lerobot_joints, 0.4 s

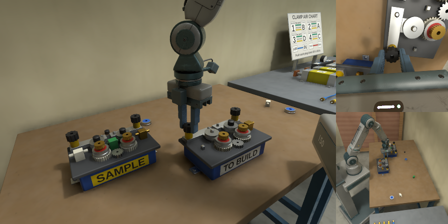R joints 15 30 12 122 -12 29 -59, 476 -37 105, 0 0 -100, -91 42 0, 29. Torso joints 556. Base. Camera 345 397 359, 36 -83 -42, -92 -38 -5
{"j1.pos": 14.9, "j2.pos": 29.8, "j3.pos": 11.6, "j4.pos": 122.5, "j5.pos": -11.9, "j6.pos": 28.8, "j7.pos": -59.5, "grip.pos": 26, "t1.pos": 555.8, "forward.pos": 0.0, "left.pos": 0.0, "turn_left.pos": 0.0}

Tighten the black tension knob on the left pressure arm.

{"j1.pos": 2.8, "j2.pos": 29.2, "j3.pos": -2.9, "j4.pos": 122.7, "j5.pos": 3.1, "j6.pos": 28.1, "j7.pos": -16.2, "grip.pos": 0, "t1.pos": 555.8, "forward.pos": 0.1, "left.pos": 0.0, "turn_left.pos": 0.0}
